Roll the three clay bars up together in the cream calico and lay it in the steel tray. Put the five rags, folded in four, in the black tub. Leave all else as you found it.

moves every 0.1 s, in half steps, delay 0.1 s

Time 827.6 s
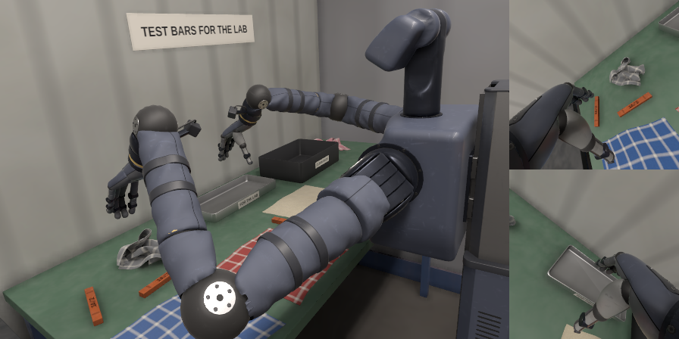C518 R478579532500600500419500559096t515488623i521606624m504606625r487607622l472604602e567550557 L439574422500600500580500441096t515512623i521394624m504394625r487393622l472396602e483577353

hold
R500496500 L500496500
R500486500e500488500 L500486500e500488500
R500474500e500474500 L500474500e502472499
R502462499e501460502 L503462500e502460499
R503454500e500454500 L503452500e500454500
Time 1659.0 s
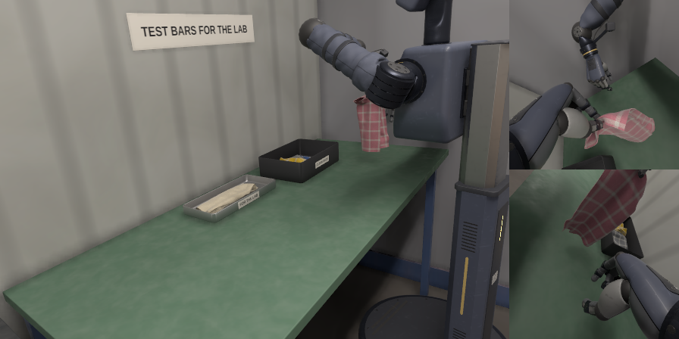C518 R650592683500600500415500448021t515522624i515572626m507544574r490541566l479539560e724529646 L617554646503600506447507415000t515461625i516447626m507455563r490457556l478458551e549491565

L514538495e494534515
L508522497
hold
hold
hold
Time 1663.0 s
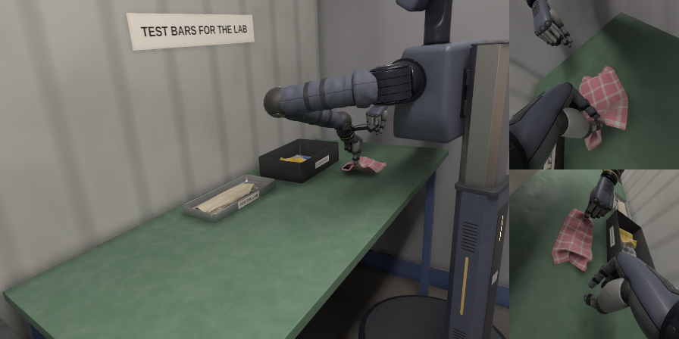C518 R633600664500600500418500442002t515533625i516556626m507544574r490541566l479539560e719529649 L593615606504600507447508416000t515461625i516447626m507455563r490457556l478458551e516539539

R489506488t500506499i500496499 L488522481503500498500
R490506490t500505500 L488520484
R491504492t500504500 L489520486504500499500
R494504492t500504500 L490518487
R495504494t501505498i501495498m500500499r500500499l500500499 L492516489503500498500
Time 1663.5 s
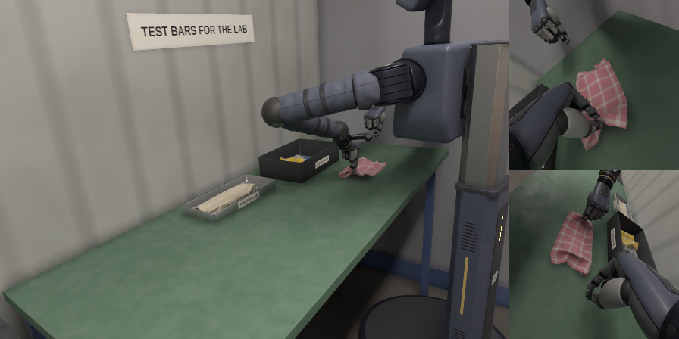C518 R630601661500600500419500442000t515539625i517552626m507544574r490541566l479539560e718529650 L590621601506599510447511416000t515461625i516447626m507455563r490457556l478458551e514546531

R496504495i501494498m500500497r500500497l500500498 L494512492
R496502498l500500497 L495510494502500499500
Rt500504499m500500497r500500497
R499500498m500500497r500501498l500501498
Rr500501498
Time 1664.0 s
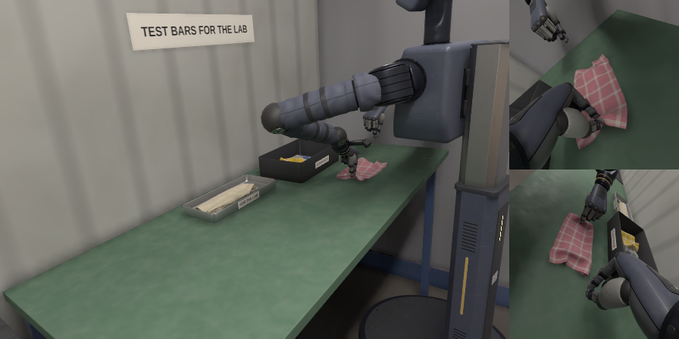C518 R629602660500600500419500442000t515540624i517551625m507544571r490540563l479539557e717530650 L588624599507599511447514416000t515461625i516447626m507455563r490457556l478458551e513549527

Rl500501499
Ri501496499
hold
hold
L501500502e499494506
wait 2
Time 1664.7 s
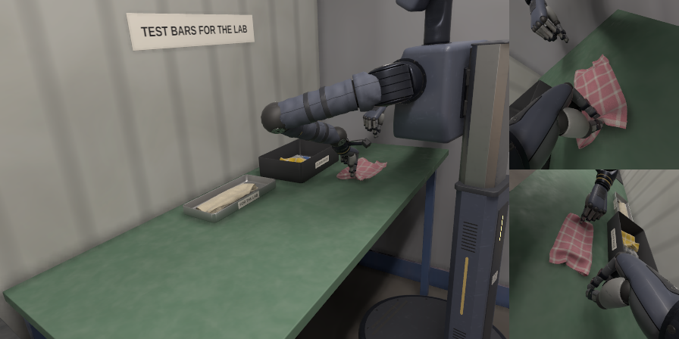C518 R629602659500600500419500442000t515540625i517551626m507544569r490541561l478540555e717530650 L588624599507599512447514416000t515461625i516447626m507455563r490457556l478458551e513548528

Rt500504498
R500500500
R498502497 L496500495
R494506492 L492500489
R490508487 L488500484498500501500
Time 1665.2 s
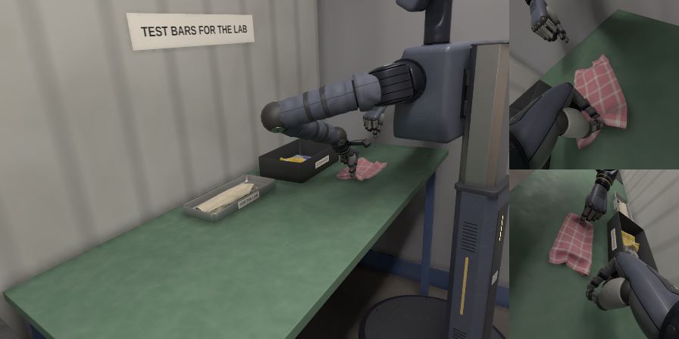C518 R629602659500600500419500442000t515540624i517551626m507544569r490541561l478540555e717530651 L588624599507599511447513416000t515461625i516447626m507455563r490457556l478458551e513548528

R490510483t500504499 L486500478497500502500
R488512481 L484500475
R487512482e489496508 L482500476497500502500
R487512482 L482500476
R484512482t501504499 L482500476497500500500
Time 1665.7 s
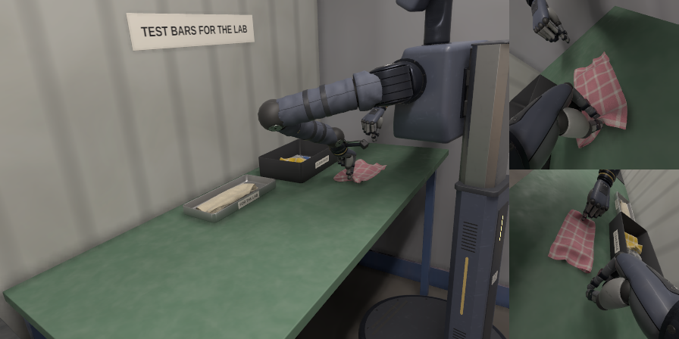C518 R625605655500600500419500442000t515539624i517551625m507544569r490541561l478540555e715530652 L584624593505599509447511416000t515461625i516447626m507455563r490457556l478458551e511545522

R484514479i501497499 L482500476497500500500
R483514480 L480500477498500501500
R484512482i500497499 L482500479498500501500
R486510485 L486500481
R490506490 L490500487498500501500
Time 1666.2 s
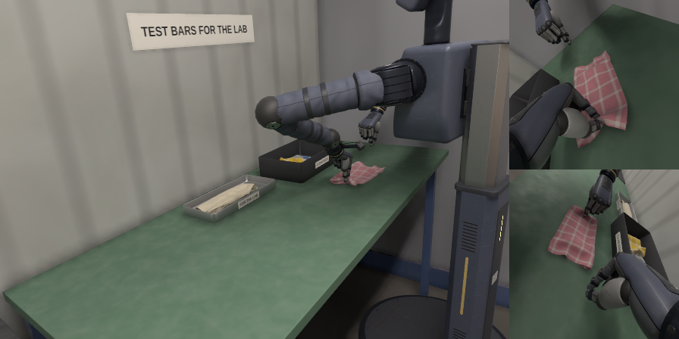C518 R621609650500600500419500442000t515540624i517551626m507544569r490541561l478540555e711530654 L579624587505600508447509416000t515461625i516447626m507455563r490457556l478458551e510542516

L496500495
Rt500503499
hold
hold
R487502482502496503500
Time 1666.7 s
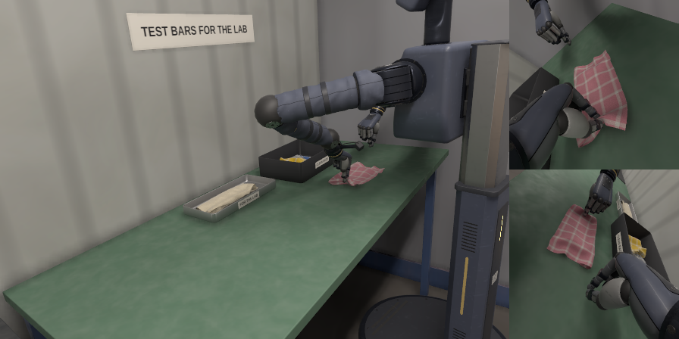C518 R620609649500600500419500442000t515539624i517551626m507544569r490541561l478540555e710531654 L578624586504600507447509416000t515461625i516447626m507455563r490457556l478458551e509541514

R472506463506492508500
R461510452510490510500e470498513
R455512446511490512500
R450512440512488513500
R450514437511488514500
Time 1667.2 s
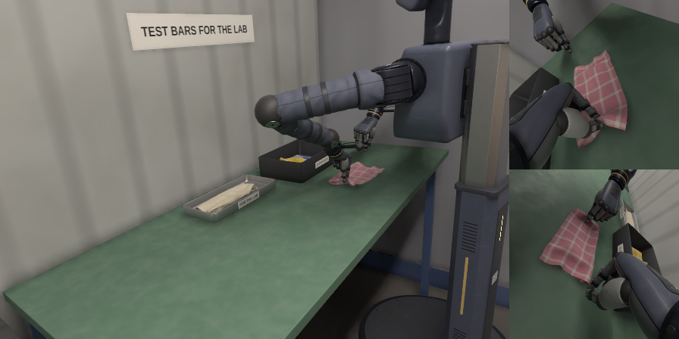C518 R611612638492599507424499435000t515539624i517551626m507544569r490541561l478540555e704531657 L578624586504600507447509416000t515461625i516447626m507455563r490457556l478458551e509541514

R450512437510490513500
R454514442508490511500e439500516
R459514448507492510500
R463516458505496506500
R470518467501498504500
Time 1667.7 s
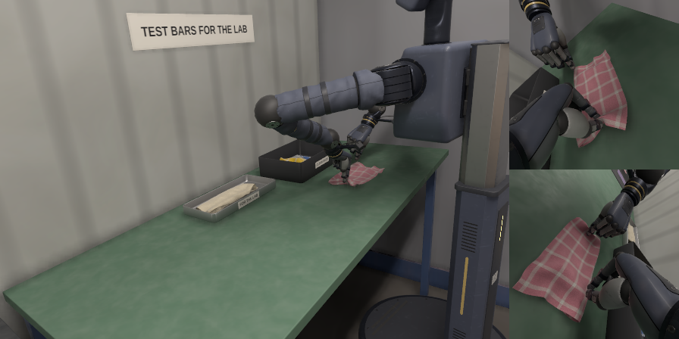C518 R598616623481597514430497429000t515539624i517551626m507544569r490541561l478540555e689532661 L578624586504600507447509416000t515461625i516447626m507455563r490457556l478458551e509541514

R478518474
R480520477i501497499 L500500500
R482522479
R484520485
R490520490
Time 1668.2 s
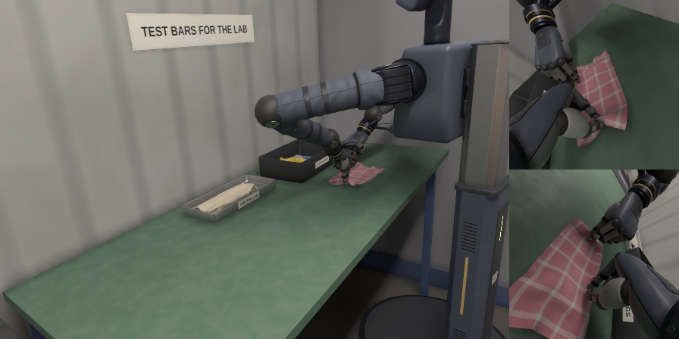C518 R592621616480597514430496428000t515539624i517551625m507544569r490541561l478540555e680539661 L578624586504600507447509416000t515461625i516447626m507455563r490457556l478458551e509541514

R495518494
R498516497
R497514500
R497512500t501508497i501493497m500500499r500500499
R496506501t501510496i501490496m500500497r500501497l500501498
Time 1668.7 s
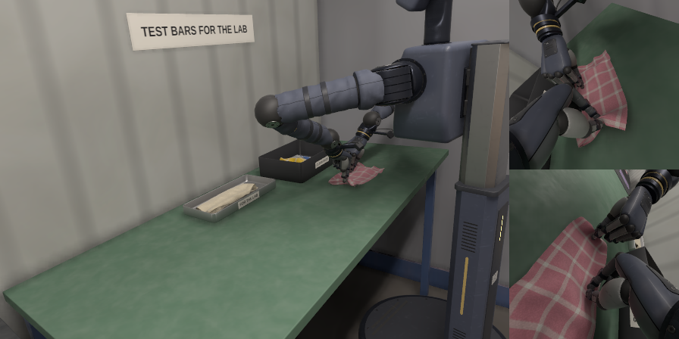C518 R590626615480597514430496428000t515540624i518551625m507544569r490541561l478540555e677543661 L578624586504600507447509416000t515461625i516447626m507455563r490457556l478458551e509541514

R494500505
R492500509m500500497r500501497l501501498
R488500511l500501498
R484500512t502510497i502490496m500501498r499501498
R484500512m500501498l500500498
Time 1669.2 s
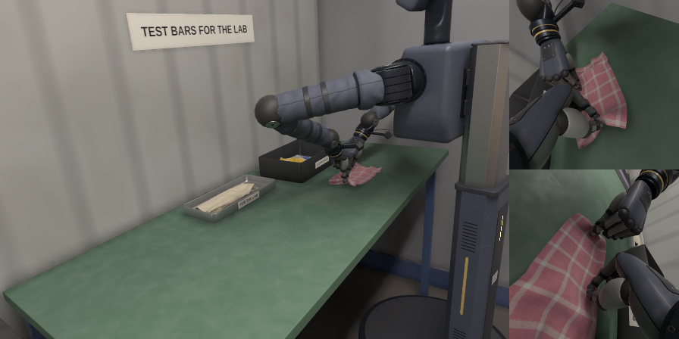C518 R588626617480597514430496428000t514541623i517550625m507544565r490543557l478542552e675543661 L578624586504600507447509416000t515461625i516447626m507455563r490457556l478458551e509541514

R488500511
R493500510r500500499
R497500510
R501500512
R506500515e501486502
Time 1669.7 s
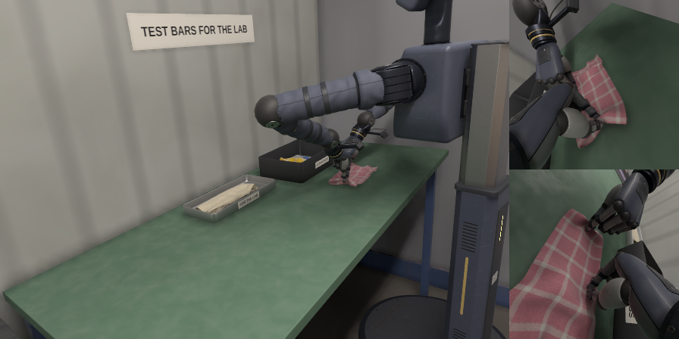C518 R586626620480597514430496428000t514541624i518550625m507545563r490543556l478542551e673541661 L578624586504600507447509416000t515461625i516447626m507455563r490457556l478458551e509541514

R508500517e504486502
R506500511e501488502
Re500498500
hold
hold
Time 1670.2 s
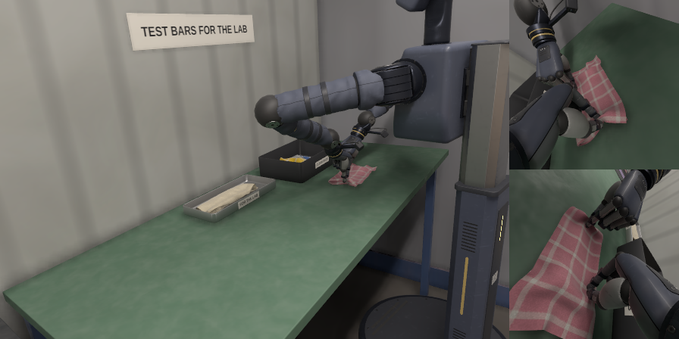C518 R587626623480597514430496428000t514541624i518550625m507545563r490543556l478542551e673538662 L578624586504600507447509416000t515461625i516447626m507455563r490457556l478458551e509541514

hold
hold
R501500502
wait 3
R507500510
R513500520
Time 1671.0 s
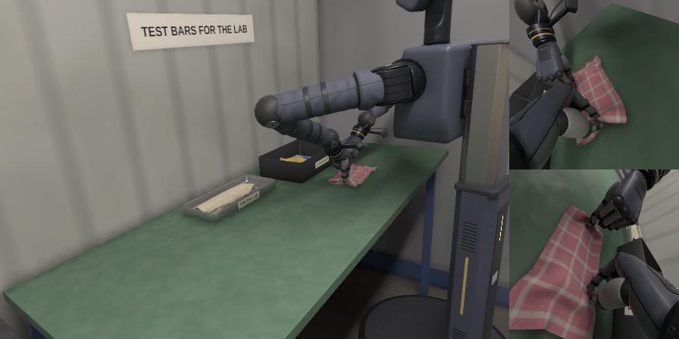C518 R587626623480597514430496428000t514541624i518550625m507545563r490543556l478542551e674538662 L578624586504600507447509416000t515461625i516447626m507455563r490457556l478458551e509541514

R514500525
R512500523
R511500522e522506499
R511500522e526510498
R513502520e523510498
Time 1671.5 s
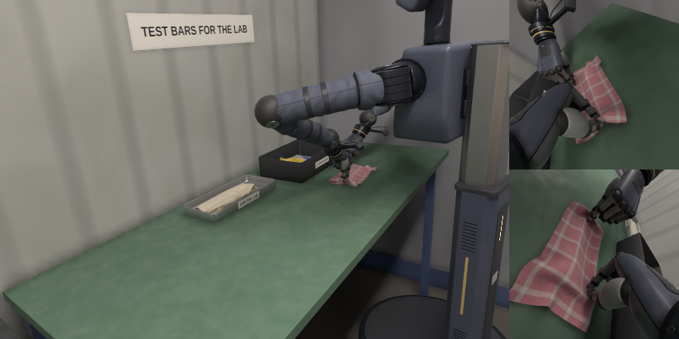C518 R590626629480597514430496428000t514541624i518551625m507545563r490543556l478542551e678537662 L578624586505600507447509416000t515461625i516447626m507455563r490457556l478458551e509541514

R511500522
R510500523
R510500523
R511500522i500489496
R511500522
